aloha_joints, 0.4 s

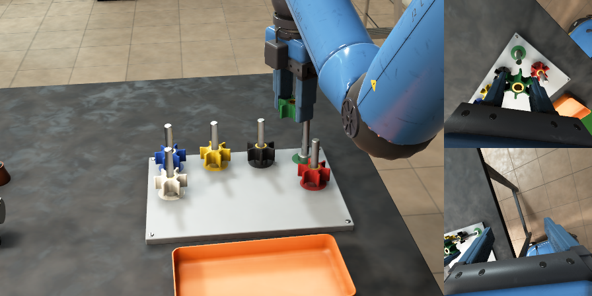R joints -20 22 100 0 -102 -144, 583 -37 171, 32 11 -94, -25 -95 -20, 94. L joints 0 30 81 0 -110 109, 601 219 121, 0 0 -100, -94 -33 0, 44. Torso joints 703. Camera -226 497 571, 84 -16 -52, -21 -98 -3
[0.007, 0.516, 1.408, 0.001, -1.928, 1.903, 0.47, -0.342, 0.380, 1.751, -0.001, -1.782, -2.511, 1.00, 0.703]

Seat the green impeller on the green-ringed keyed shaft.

[-0.033, 0.545, 1.354, 0.003, -1.897, 2.544, 0.36, -0.342, 0.380, 1.750, 0.000, -1.782, -2.511, 1.00, 0.703]
